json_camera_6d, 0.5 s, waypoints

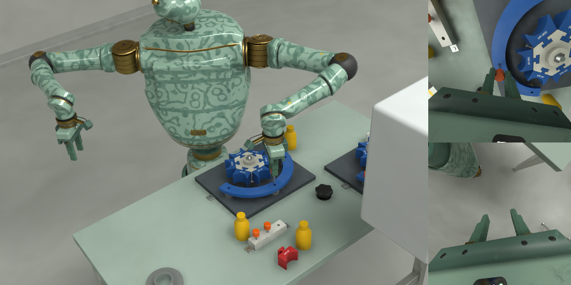R -480 33 1866, 8 80 59, -19 60 -78, 47. L 196 90 1770, 7 80 59, -17 -57 80, 20. Base. Camera 1244, -8 -80 -59
{"right": {"position": [-0.480, 0.033, 1.866], "rotation": [0.978, 0.049, -0.201, -0.190, 0.595, -0.781], "gripper": 0.047}, "left": {"position": [0.196, 0.090, 1.770], "rotation": [-0.983, 0.157, -0.091, -0.166, -0.574, 0.802], "gripper": 0.020}, "base": [0.000, 0.000, 0.000]}

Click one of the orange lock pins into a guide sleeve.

{"right": {"position": [-0.479, 0.033, 1.866], "rotation": [0.978, 0.049, -0.201, -0.190, 0.595, -0.781], "gripper": 0.047}, "left": {"position": [0.199, 0.095, 1.776], "rotation": [-0.982, 0.167, -0.084, -0.166, -0.574, 0.802], "gripper": 0.000}, "base": [0.000, 0.000, 0.000]}
